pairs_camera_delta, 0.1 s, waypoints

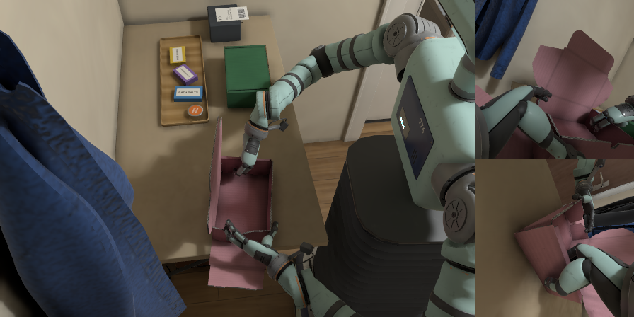R 3 25 1214, -43 42 80, -13 85 -51, 6, tips 11 30 103, 17 48 104, 4 49 105. L 34 161 1072, -10 -64 76, 98 6 18, 81, tips 16 20 98, 18 -99 99, 4 -99 100. Base. Camera 1881, -1 -59 -80

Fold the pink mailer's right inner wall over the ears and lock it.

R: position x=-1 y=+1 z=+1 grip=-6 thumb thumb_x=+1 thumb_y=+7 thumb_z=-2 index index_x=+0 index_y=-4 index_z=-1 middle middle_x=+0 middle_y=-1 middle_z=+0 | L: position x=-2 y=+0 z=+0 rotation rx=+0.2 ry=+0.4 rz=-0.4 thumb thumb_x=+0 thumb_y=+0 thumb_z=+0 index index_x=+0 index_y=+0 index_z=+0 middle middle_x=-3 middle_y=+1 middle_z=+0 | base forward=+1 left=+1 turn_left=+0.0
